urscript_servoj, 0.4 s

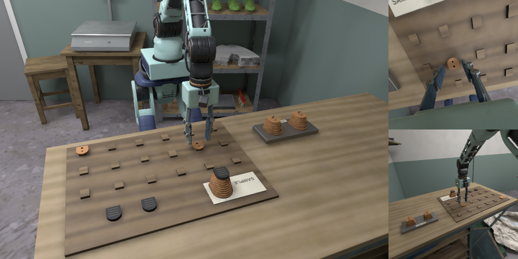R joints -1 41 -9 85 7 54 -11, 594 -52 882, 0 0 -100, 2 -100 0, 52. Torso joints 314. Base. Camera 1287 -323 1407, -78 29 -56, 33 94 2
servoj([-0.0111, 0.7185, -0.1554, 1.4811, 0.1275, 0.9496, -0.1957])
rq_move(158)
set_torso([0.314])
set_base([0.000, 0.000, 0.0000])

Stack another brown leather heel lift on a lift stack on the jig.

servoj([-0.0104, 0.7380, -0.1541, 1.4888, 0.1317, 0.9225, -0.1899])
